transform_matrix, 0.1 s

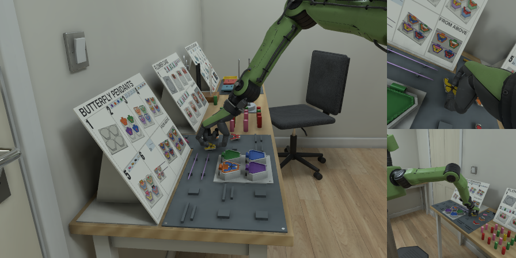R 480 -494 2, 7 12 -99, 93 -37 2, 10, tips 18 30 106, 18 65 107, 6 43 67, -10 40 60. Base. Camera 614 508 421, -7 -94 -32, -99 9 -6
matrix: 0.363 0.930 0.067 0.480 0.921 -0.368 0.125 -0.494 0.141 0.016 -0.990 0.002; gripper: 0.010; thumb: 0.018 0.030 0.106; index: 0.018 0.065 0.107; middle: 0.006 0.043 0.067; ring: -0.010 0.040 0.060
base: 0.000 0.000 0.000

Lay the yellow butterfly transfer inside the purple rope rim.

matrix: 0.363 0.929 0.065 0.480 0.921 -0.369 0.124 -0.494 0.140 0.015 -0.990 0.002; gripper: 0.000; thumb: 0.018 0.035 0.104; index: 0.018 0.061 0.106; middle: 0.006 0.043 0.065; ring: -0.010 0.041 0.057
